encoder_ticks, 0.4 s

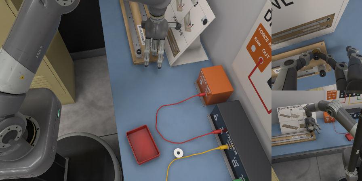R joints -52 51 -16 75 -4 67 119, 552 450 57, 0 -1 -100, -23 -97 1, 17, tips 0 -22 175, 30 101 174, 0 18 178, -30 98 175. Torso joints 738. Camera 450 -239 820, -1 52 -86, 100 -6 -5
1457,2626,1871,2897,2002,2805,3402,17,0,-22,175,30,101,174,0,18,178,-30,98,175,738

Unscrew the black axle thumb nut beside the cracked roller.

1477,2618,1906,2902,1975,2792,3272,2,0,14,156,30,99,175,0,-33,143,-30,97,176,738
